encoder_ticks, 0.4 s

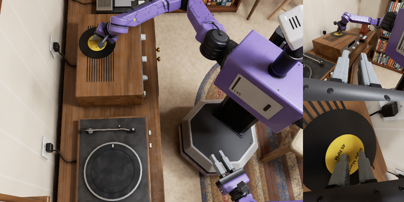R joints 108 127 76 112 28 85 -61, 306 -725 169, 25 -51 -82, 36 -74 57, 22. L joints 131 44 41 108 51 -76 81, 421 18 365, -36 -93 -11, -93 36 -9, 22. Torso joints 704. Camera 751 -50 1416, -29 -21 -93, -67 74 4
3280,3494,2910,3322,2362,3017,1350,22,3543,2544,2510,3277,2626,1184,2973,22,704

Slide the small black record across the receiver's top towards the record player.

3262,3490,2897,3423,2311,3069,1431,22,3497,2491,2567,3375,2593,1419,2646,22,704
